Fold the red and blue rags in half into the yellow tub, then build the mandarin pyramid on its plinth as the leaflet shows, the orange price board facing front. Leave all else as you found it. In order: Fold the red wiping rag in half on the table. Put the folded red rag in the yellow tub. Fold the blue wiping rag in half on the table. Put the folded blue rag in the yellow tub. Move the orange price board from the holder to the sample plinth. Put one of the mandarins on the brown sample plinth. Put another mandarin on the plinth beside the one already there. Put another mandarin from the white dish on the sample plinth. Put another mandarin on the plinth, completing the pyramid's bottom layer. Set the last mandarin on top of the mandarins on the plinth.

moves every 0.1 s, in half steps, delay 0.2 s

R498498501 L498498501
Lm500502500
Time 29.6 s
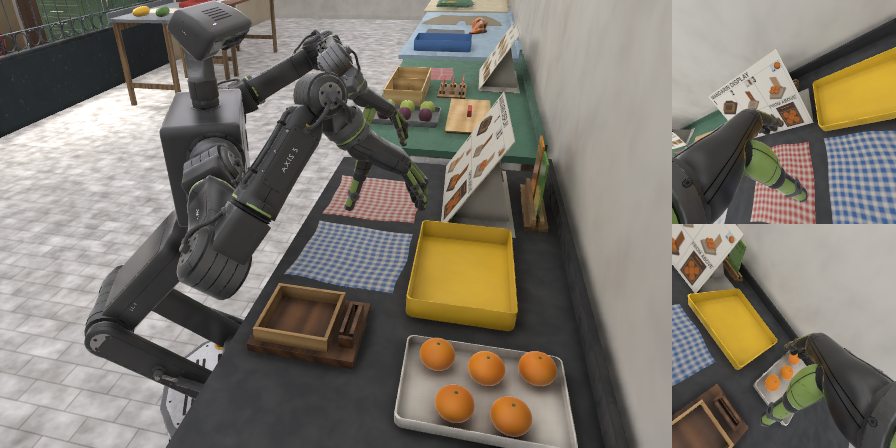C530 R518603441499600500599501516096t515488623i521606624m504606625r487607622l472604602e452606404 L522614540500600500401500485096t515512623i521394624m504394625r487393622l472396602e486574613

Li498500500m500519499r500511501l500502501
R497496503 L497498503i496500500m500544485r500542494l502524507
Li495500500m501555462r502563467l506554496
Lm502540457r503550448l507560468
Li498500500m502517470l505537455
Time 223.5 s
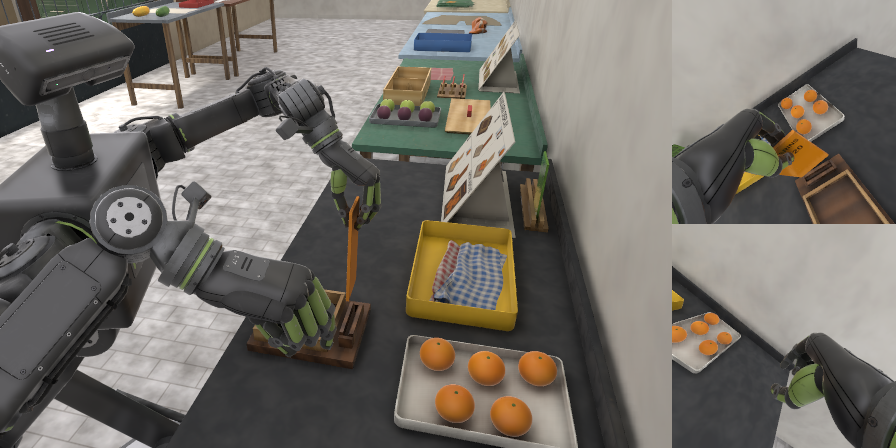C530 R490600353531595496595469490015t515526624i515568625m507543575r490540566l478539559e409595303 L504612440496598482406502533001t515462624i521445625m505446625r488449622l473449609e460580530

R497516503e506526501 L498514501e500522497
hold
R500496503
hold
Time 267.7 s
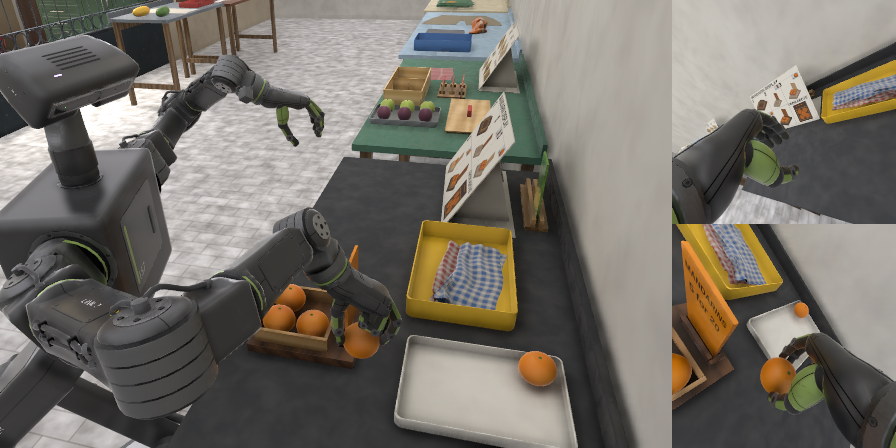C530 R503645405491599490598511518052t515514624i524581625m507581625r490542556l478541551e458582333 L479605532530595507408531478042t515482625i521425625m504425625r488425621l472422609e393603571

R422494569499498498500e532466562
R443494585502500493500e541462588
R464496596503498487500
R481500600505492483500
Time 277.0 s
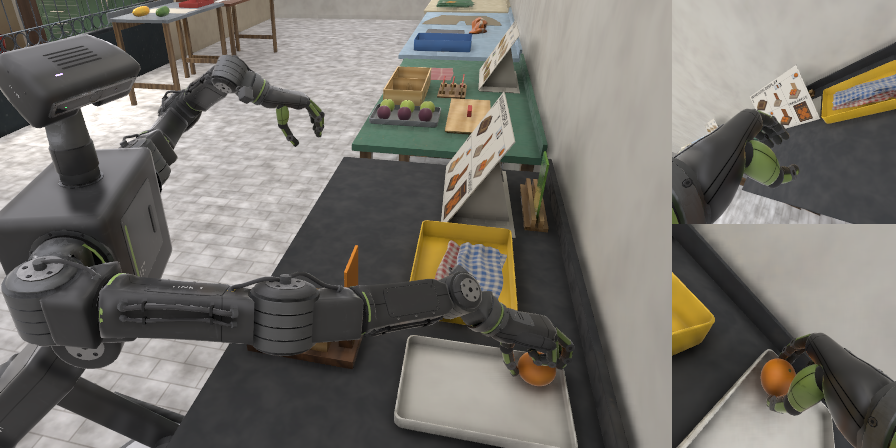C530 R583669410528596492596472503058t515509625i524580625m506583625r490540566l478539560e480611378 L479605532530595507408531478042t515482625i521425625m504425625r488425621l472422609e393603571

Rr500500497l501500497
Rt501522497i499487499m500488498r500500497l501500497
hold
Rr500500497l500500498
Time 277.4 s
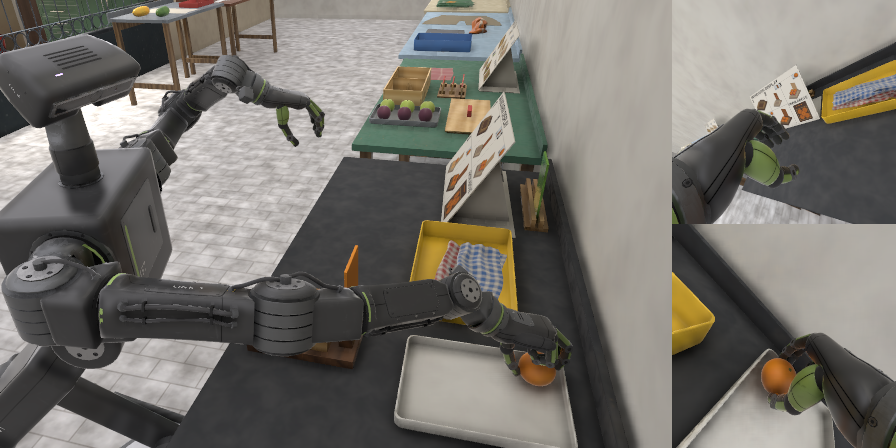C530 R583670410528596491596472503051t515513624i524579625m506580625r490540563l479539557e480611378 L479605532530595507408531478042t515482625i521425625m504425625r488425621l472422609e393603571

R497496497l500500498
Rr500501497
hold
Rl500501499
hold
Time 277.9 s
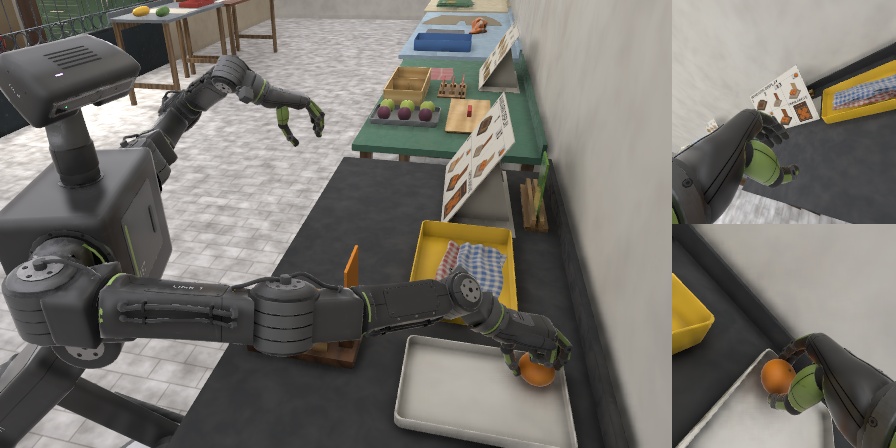C530 R583669410528596491596472503050t515513624i524578626m507578625r490540559l479539553e480611378 L479605532530595507408531478042t515482625i521425625m504425625r488425621l472422609e393603571

Rt502522496r499501499l500501499
R499486498
R499468498
R497446500r500501499l500501499
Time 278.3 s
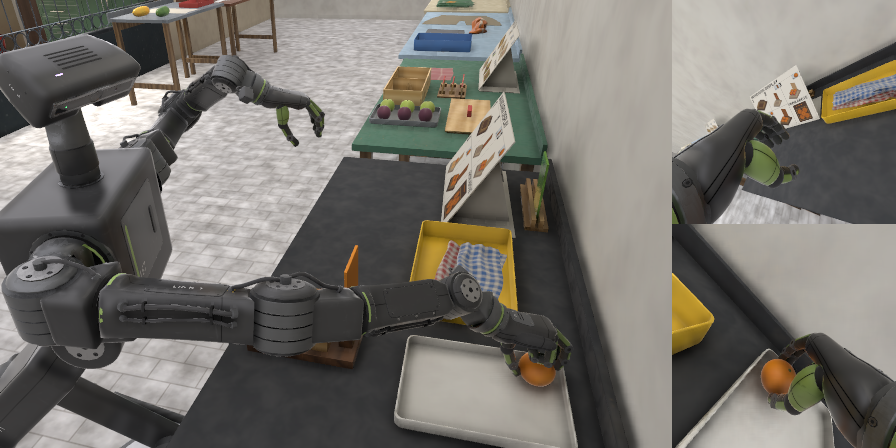C530 R583669410528596491596472503050t515513624i524578626m507578625r490541557l479540552e480611378 L479605532530595507408531478042t515482625i521425625m504425625r488425621l472422609e393603571

R496426501
R482416499500500503500
R456418497501500507500
R429438498502500509500
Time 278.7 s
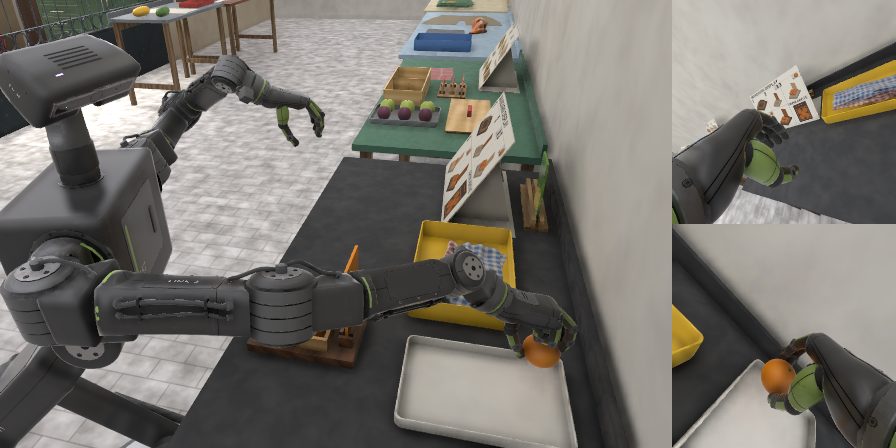C530 R583656410528596491596472503050t515513624i524578626m507578625r490542556l478541551e480605376 L479605532530595507408531478042t515482625i521425625m504425625r488425621l472422609e393603571

R406468502502500512500
R393492502500500516500e475456438
R392498500500500516500
R392498500500500516500
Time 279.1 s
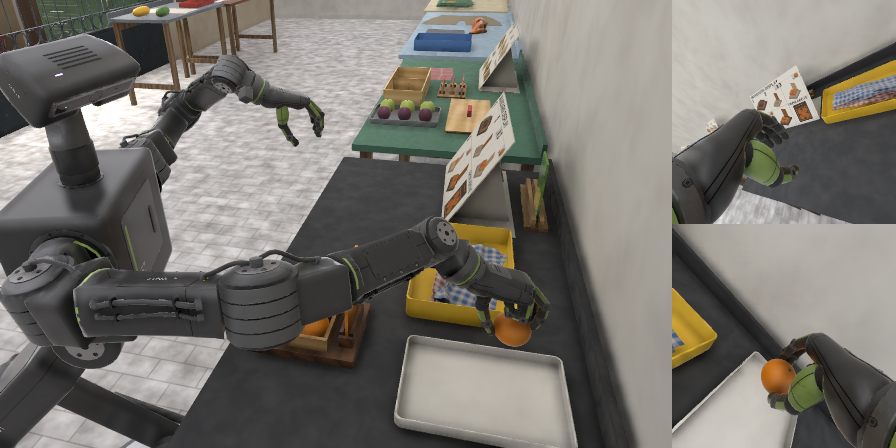C530 R566646410521597492598479503050t515513624i524578626m507578625r490542556l478541551e476593363 L478605532530595507408531478042t515482625i521425625m504425625r488425621l472422609e392603571

R390498501500500516500
R390496501500500516500
R392496503500500516500
R392498503500500516500
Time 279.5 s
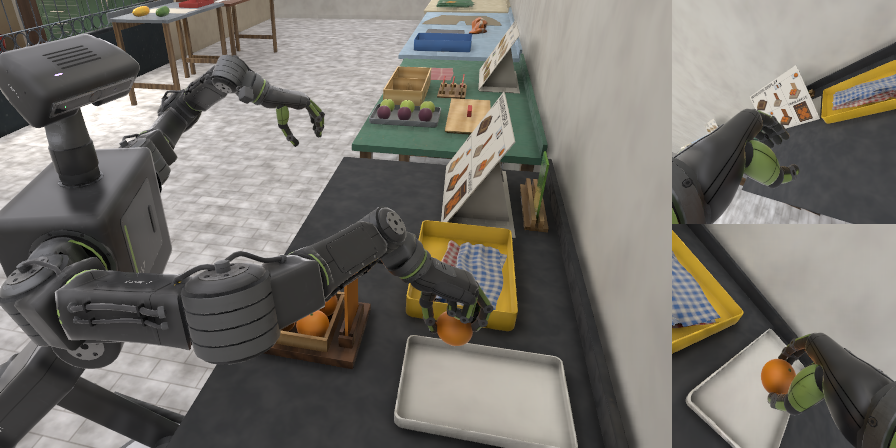C530 R542645411511599491599489503050t515513624i524578626m507578625r490542556l478541551e471586351 L479605532530595507408531478042t515482625i521425625m504425625r488425621l472422609e392603571

R390498501501500517500
R392498500500500516500e480480478
R392498500500500516500e481480482
R390498501500502516500e483484485
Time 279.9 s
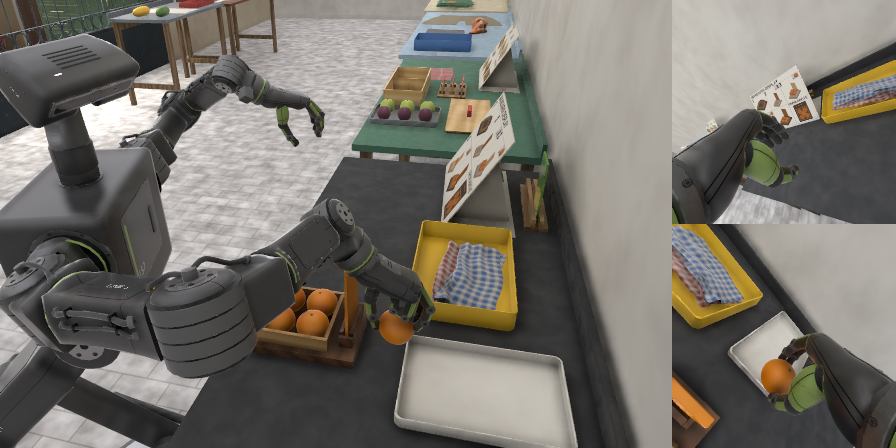C530 R518645411501600491600499503050t515513624i524578626m507578625r490542556l478541551e466582344 L479605532530595507408531478042t515482625i521425625m504425625r488425621l472422609e392603571

R392498503500502516500e487486490
R396498515500500513500e495484504
R402500535500500510500e510478531
R421502561500504503500
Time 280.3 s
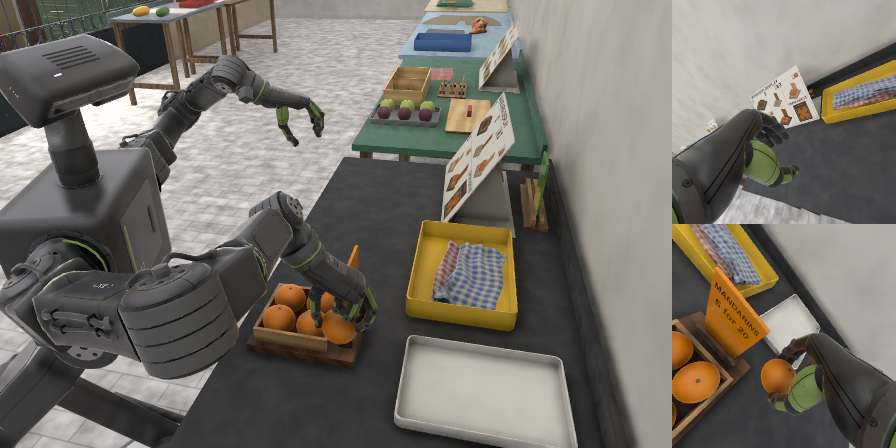C530 R495644412491599491600509502050t515513624i524578626m507578625r490542556l478541551e462579340 L478605532530595507408531478042t515482625i521425625m504425625r488425621l472422609e393603571

R450502587499504496500
R469504602500504490500
R479504602501504489500
R484504582501504492500
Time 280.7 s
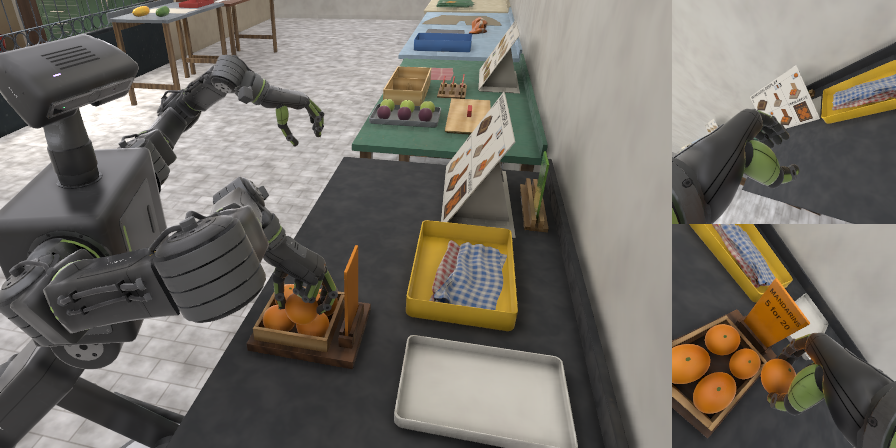C530 R480644427492599491600508500050t515513624i524578626m507578625r490542556l478541551e467573353 L478605532530595507408531478042t515482625i521425625m504425625r488425621l472422609e393603571

R490502554501502494500
R493500529501502494500
R496498514
R498498507
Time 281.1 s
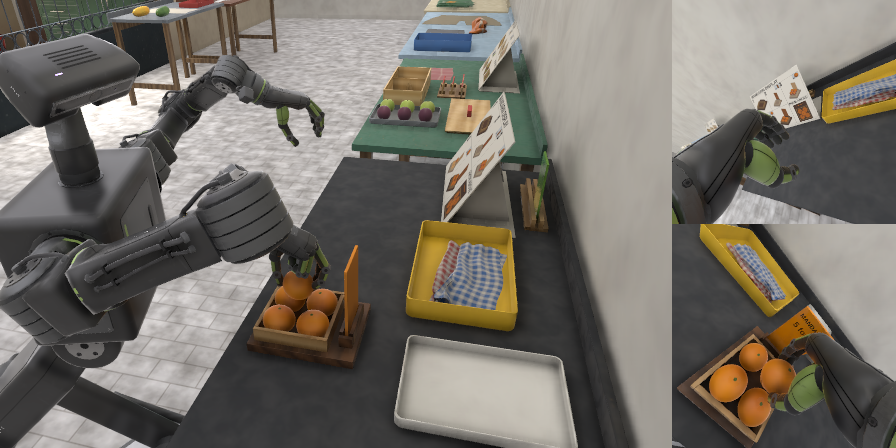C530 R477645443498600491600502498050t515513624i524578626m507578625r490542556l478541551e472572376 L479606532530595507408531478042t515482625i521425625m504425625r488425621l472422609e393602571

R498498501
hold
hold
hold
hold
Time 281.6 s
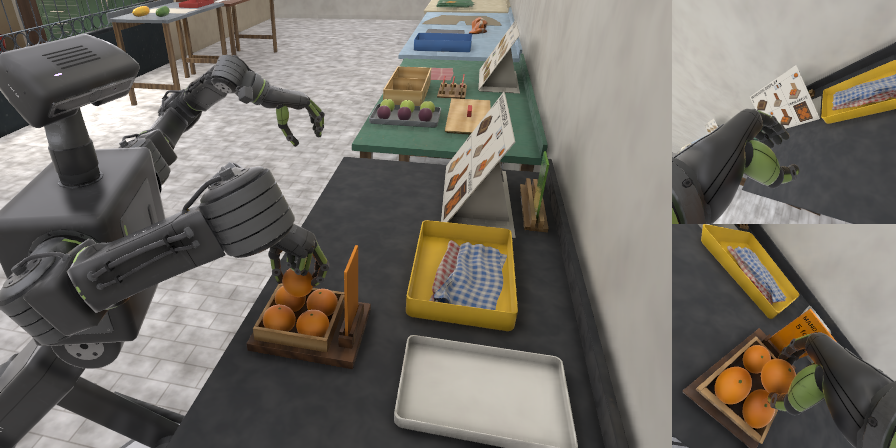C530 R477646445499600491600501497050t515513624i524578626m507578625r490542556l478541551e472572379 L478605532530595507408531478042t515482625i521425625m504425625r488425621l472422609e393602571

hold
R500498497
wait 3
R500512500
R501526502500498497500
R500532500
R499530498t502516498i499491499m499492498r500501500
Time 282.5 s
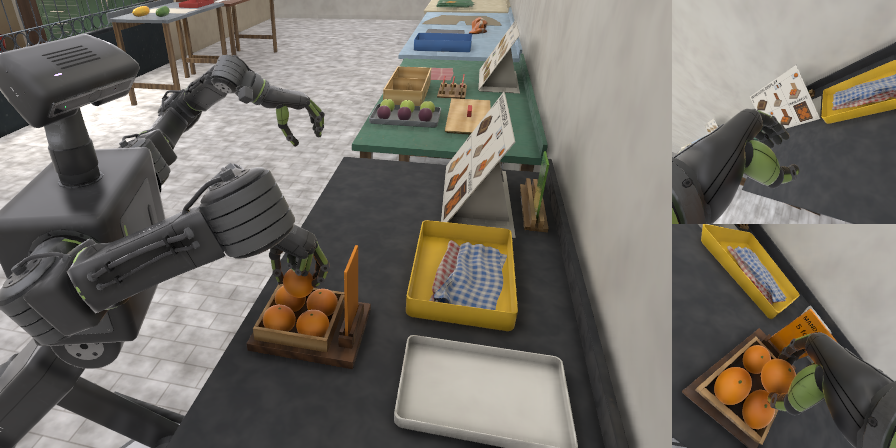C530 R477647445499600491600501497050t515513624i524578626m507578625r490542556l478541551e472572379 L478605532530595507408531478042t515482625i521425625m504425625r488425621l472422609e393602571

R499528498t501506500i500497500m500497500
R499524498t500499500i500501500m500501500r500499500
Rt499497500i500503500m500503500r500499500
R499502498t499496500i500505500m500505500
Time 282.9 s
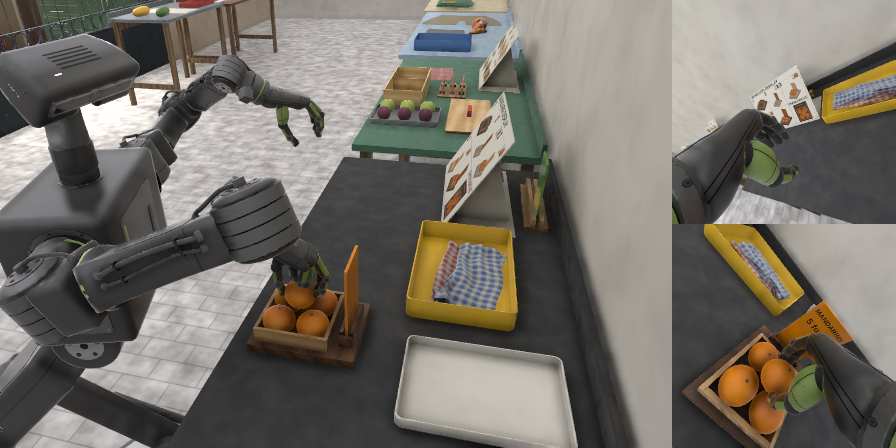C530 R478654445500600491600500498051t516513624i524578626m506578625r490543556l478541551e474576381 L478605532530595507408531478042t515482625i521425625m504425625r488425621l472422609e393603571

Rt500490500i500513500m500512500r500499504l500500503
Rt500490500i500510500m500510500r500499503l500499503
Rt500495500r500499507l501498506
R499492498t500501500m500501500l500499503
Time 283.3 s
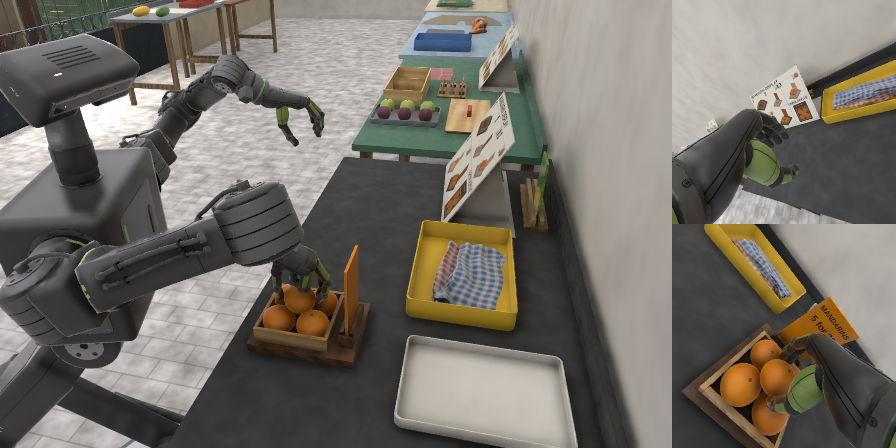C530 R478656445500600491600500498064t515506625i524585626m506585626r490541557l478541551e474578382 L478605532530595507408531478042t515482625i521425625m504425625r488425621l472422609e393602571

R499474498t500502500l500500503e492480496
R497454497i500499500r500500502l500500502e487468490
R497432497r500500502
R497418490t500491500i500509500m500509500r500500502l501500502
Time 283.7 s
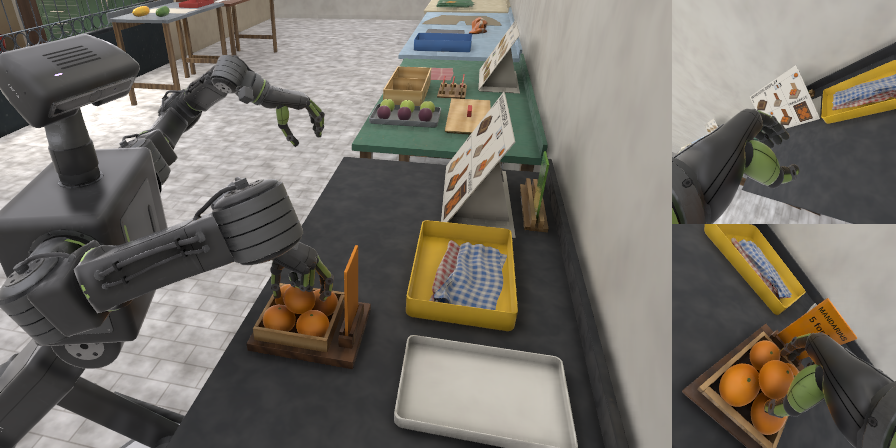C530 R478654445500600491600500498074t515502624i524591626m506591626r490540564l478540557e474576381 L479606532530595507408531478042t515482625i521425625m504425625r488425621l472422609e393603571

R493416469501504502500t500485499i500515499m500515500
R489420445505508503500l500500501
R486428429507510505500m500507499
R486434419505512503500
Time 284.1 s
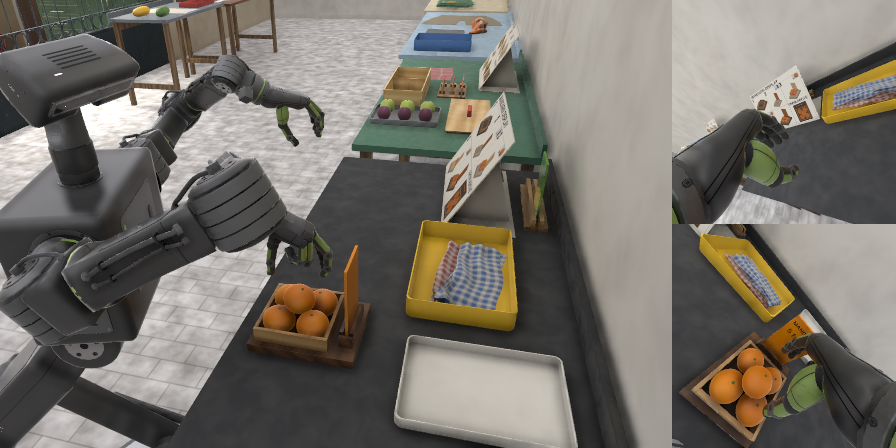C530 R477640444500600492600500498085t515497625i524597626m506596626r490540566l479540559e469567375 L478605532530595507408531478042t515482625i521425625m504425625r488425621l472422609e393602571

R484438417505512503500i500501500
R483440419507512505500
R485442422505512506500e448496416
R487448430504510505500
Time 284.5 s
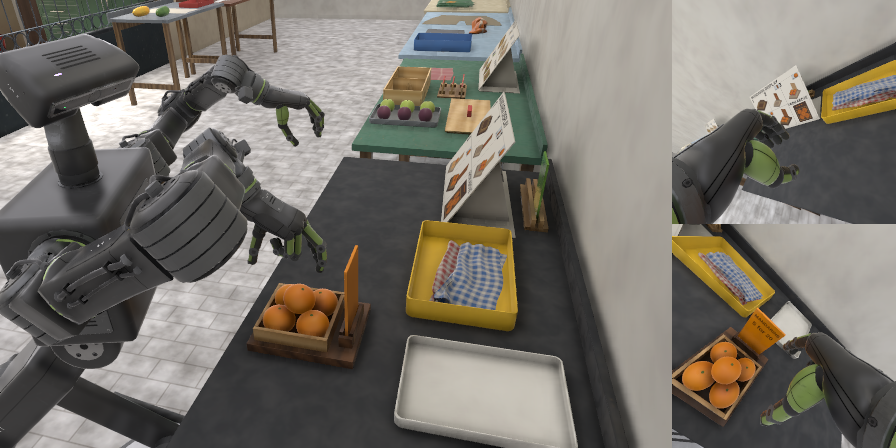C530 R474622426497600497599503488096t515488623i524606624m506606625r490540566l478539559e461563354 L478605532530595507408531478042t515482625i521425625m504425625r488425621l472422609e393603571

R491462448503506503500
R495476465501504502500
R497488484
hold
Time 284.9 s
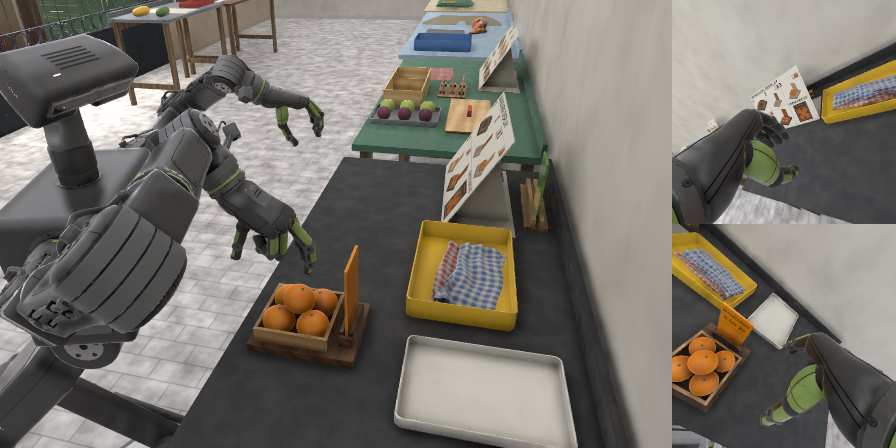C530 R472612411494600501598506482096t515488623i524605624m506606625r490540566l478539559e451564338 L478605532531595507408531478042t515482625i521425625m504425625r488425621l472422609e393603571

hold
hold
hold
hold
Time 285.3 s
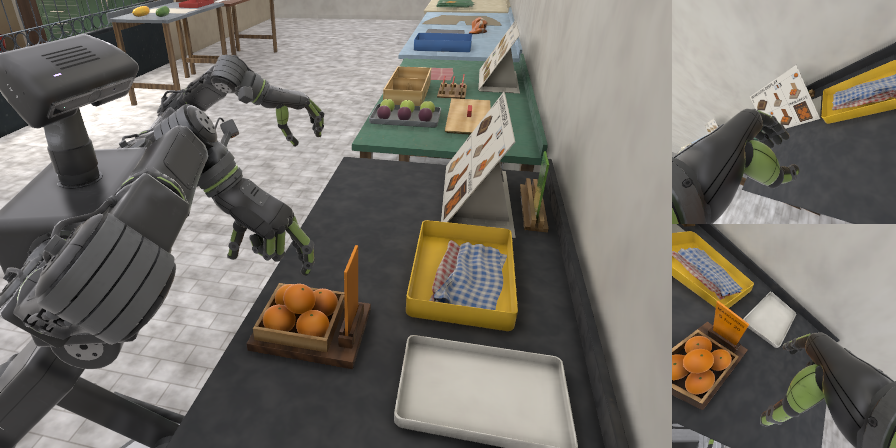C530 R471610410493600501598507481096t515488623i524605624m506606625r490540566l478539559e450564337 L478605532530595507408531478042t515482625i521425625m504425625r488425621l472422609e393603571

hold
hold
hold
hold
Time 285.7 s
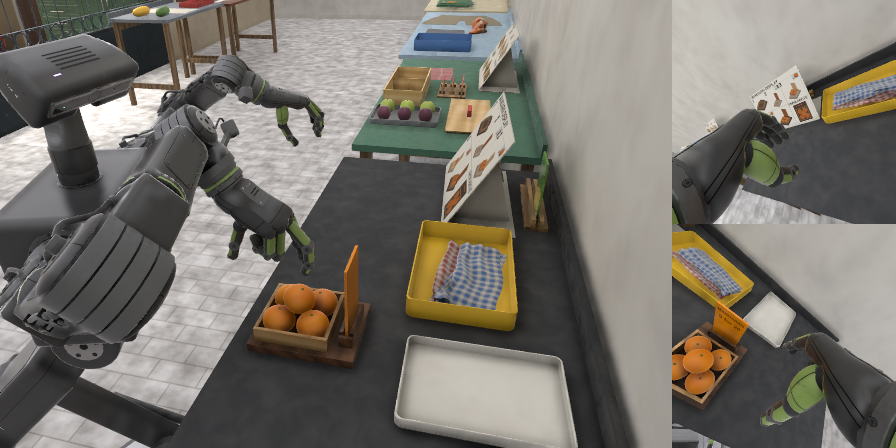C530 R471610410493600501598507481096t515488623i524605624m506606625r490540566l478539559e450564337 L478605532530595507408531478042t515482625i521425625m504425625r488425621l472422609e393603571

hold
hold
hold
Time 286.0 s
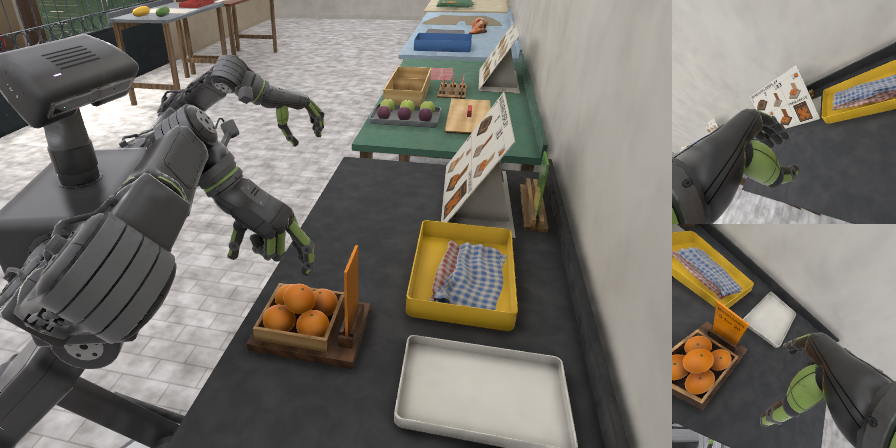C530 R471610410493600501598507481096t515488623i524605624m506606625r490540566l478539559e450564337 L478605532530595507408531478042t515482625i521425625m504425625r488425621l472422609e393603571

hold
hold
hold
hold
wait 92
done
